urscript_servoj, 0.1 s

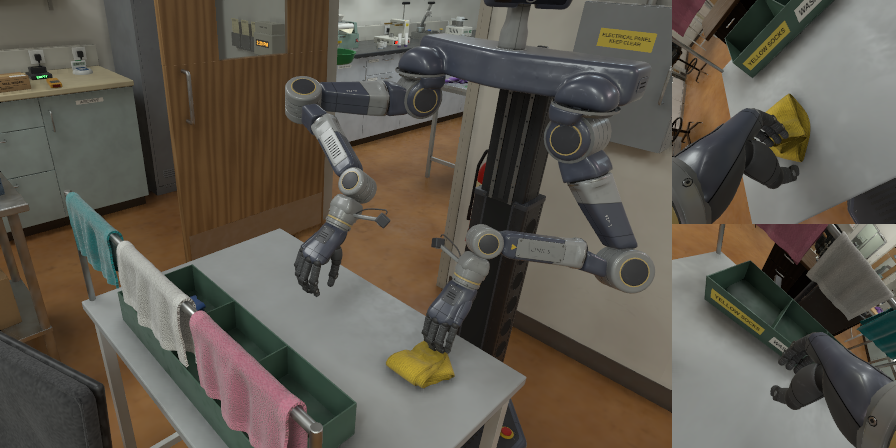R joints 30 86 -117 99 -141 58 -89, 512 -89 153, 0 0 -100, 100 4 0, 34, tips 14 23 125, 21 71 126, 4 72 125, -12 72 122, -28 74 109. L joints 89 30 -129 115 3 -75 46, 346 131 62, -17 1 -99, -98 4 17, 45, tips 15 -17 124, 21 -77 125, 4 -77 125, -12 -77 122, -28 -79 110. Torso joints 678. Base. Camera 1141 589 794, -62 -63 -46, -73 68 4
servoj([0.5152, 1.5069, -2.0344, 1.7294, -2.4534, 1.0159, -1.5511]) # right
rq_move(165) # right
set_thumb([0.014, 0.023, 0.125]) # right
set_index([0.021, 0.071, 0.126]) # right
set_middle([0.004, 0.072, 0.125]) # right
set_ring([-0.012, 0.072, 0.122]) # right
set_little([-0.028, 0.074, 0.109]) # right
servoj([1.5450, 0.5152, -2.2515, 2.0014, 0.0576, -1.3133, 0.7998]) # left
rq_move(135) # left
set_thumb([0.015, -0.017, 0.124]) # left
set_index([0.021, -0.077, 0.125]) # left
set_middle([0.004, -0.077, 0.125]) # left
set_ring([-0.012, -0.077, 0.122]) # left
set_little([-0.028, -0.079, 0.110]) # left
set_torso([0.678])
set_base([0.000, 0.000, 0.0000])

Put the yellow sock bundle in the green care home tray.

servoj([0.5151, 1.5059, -2.0348, 1.7295, -2.4548, 1.0162, -1.5502]) # right
rq_move(164) # right
set_thumb([0.015, 0.022, 0.125]) # right
servoj([1.5159, 0.5808, -2.2896, 2.0535, 0.0114, -1.2941, 0.8980]) # left
rq_move(134) # left
set_ring([-0.013, -0.077, 0.122]) # left
set_little([-0.028, -0.080, 0.110]) # left
set_base([0.000, 0.000, 0.0003])
